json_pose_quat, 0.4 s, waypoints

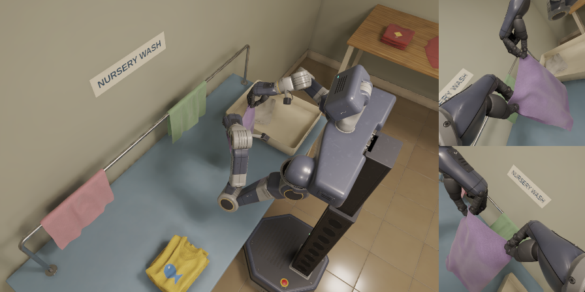R 420 -67 1235, 29 12 -95, 88 36 31, 0, tips 15 43 125, 24 48 125, 7 52 126, -10 43 56, -22 41 51. L 424 84 1204, 32 -19 -93, -54 77 -34, 0, tips 16 -37 125, 26 -52 126, 7 -51 126, -10 -43 56, -22 -42 51. Base. Camera -9 848 2218, 33 -51 -79, -82 -57 3
{"right": {"position": [0.420, -0.067, 1.235], "rotation": [0.088, 0.553, 0.819, 0.130], "gripper": 0.000, "thumb": [0.015, 0.043, 0.125], "index": [0.024, 0.048, 0.125], "middle": [0.007, 0.052, 0.126], "ring": [-0.010, 0.043, 0.056], "little": [-0.022, 0.041, 0.051]}, "left": {"position": [0.424, 0.084, 1.204], "rotation": [0.123, -0.309, 0.932, -0.144], "gripper": 0.000, "thumb": [0.016, -0.037, 0.125], "index": [0.026, -0.052, 0.126], "middle": [0.007, -0.051, 0.126], "ring": [-0.010, -0.043, 0.056], "little": [-0.022, -0.042, 0.051]}, "base": [0.000, 0.000, 0.000]}

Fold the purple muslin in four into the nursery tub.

{"right": {"position": [0.421, -0.065, 1.234], "rotation": [0.089, 0.553, 0.819, 0.127], "thumb": [0.017, 0.059, 0.119], "index": [0.022, 0.042, 0.123], "middle": [0.006, 0.043, 0.122], "ring": [-0.010, 0.044, 0.055], "little": [-0.021, 0.042, 0.050]}, "left": {"position": [0.425, 0.088, 1.203], "rotation": [0.122, -0.309, 0.932, -0.143], "thumb": [0.017, -0.055, 0.119], "index": [0.021, -0.040, 0.122], "middle": [0.006, -0.043, 0.122], "little": [-0.021, -0.042, 0.051]}, "base": [-0.006, -0.014, 0.000]}
